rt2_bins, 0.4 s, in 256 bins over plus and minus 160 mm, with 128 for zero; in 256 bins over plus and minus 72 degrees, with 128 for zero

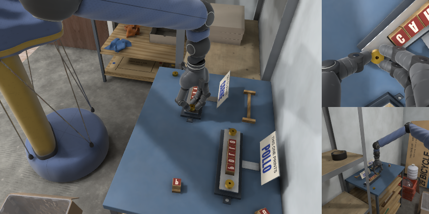R 481 -751 50, -1 0 -100, 100 3 -1, 13, tips 0 -18 175, 15 16 177, -15 18 177. Base. Camera 34 -1345 761, 33 63 -70, 88 -47 -1

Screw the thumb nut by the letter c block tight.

0 129 129 127 127 128 56 255 128 121 133 128 134 132 128 133 131 128 128 128
